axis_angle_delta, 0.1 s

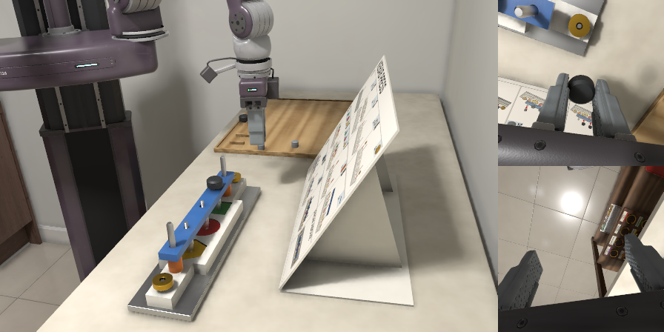R 332 -109 310, 0 0 -100, 0 100 0, 94. L 330 392 132, -1 1 -100, -95 32 1, 29. Base. Camera 1166 206 465, -89 17 -42, 22 97 -6

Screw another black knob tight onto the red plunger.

right position: 0.0 0.0 0.0; rotation: 1.00 0.05 -0.01 0.1
left position: 4.5 -3.7 0.3; rotation: -0.67 -0.26 0.69 0.7; gripper: 0.0
base: 0.0 0.0 0.0
